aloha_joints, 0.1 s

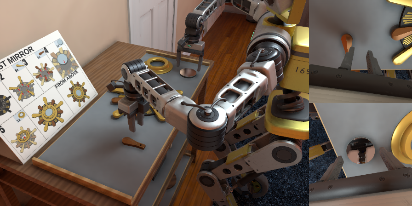R joints 100 39 -107 119 -88 73 -11, 365 -110 834, 0 7 -100, 100 -2 0, 90. L joints 69 75 -68 109 -95 93 19, 393 367 847, 0 0 -100, -24 -97 0, 31. Torso joints 318. Base. Camera 63 972 1457, 32 -73 -60, -91 -41 1
[1.197, 1.313, -1.193, 1.903, -1.656, 1.615, 0.331, 0.28, 1.739, 0.688, -1.865, 2.083, -1.536, 1.273, -0.184, 0.82, 0.318, 0.000, 0.000, 0.000]

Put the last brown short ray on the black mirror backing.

[1.154, 1.385, -1.196, 1.855, -1.655, 1.558, 0.418, 0.28, 1.739, 0.688, -1.865, 2.083, -1.536, 1.273, -0.185, 0.82, 0.318, 0.000, 0.000, 0.000]
